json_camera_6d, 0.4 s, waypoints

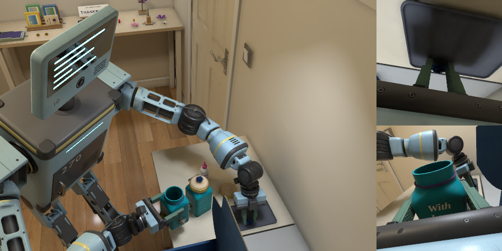R -52 270 1180, 83 -36 43, 56 55 -62, 80. L 234 363 1291, 5 93 37, 98 -11 15, 27. Base. Camera 1139, 1 -76 -65
{"right": {"position": [-0.052, 0.270, 1.180], "rotation": [0.017, -0.754, -0.657, 0.563, 0.550, -0.617], "gripper": 0.080}, "left": {"position": [0.234, 0.363, 1.291], "rotation": [-0.180, -0.358, 0.916, 0.983, -0.109, 0.150], "gripper": 0.027}, "base": [0.000, 0.000, 0.000]}

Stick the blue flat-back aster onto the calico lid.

{"right": {"position": [-0.052, 0.269, 1.180], "rotation": [0.014, -0.753, -0.658, 0.563, 0.550, -0.617], "gripper": 0.070}, "left": {"position": [0.227, 0.295, 1.265], "rotation": [-0.079, -0.374, 0.924, 0.997, -0.042, 0.068], "gripper": 0.025}, "base": [0.000, 0.000, 0.000]}
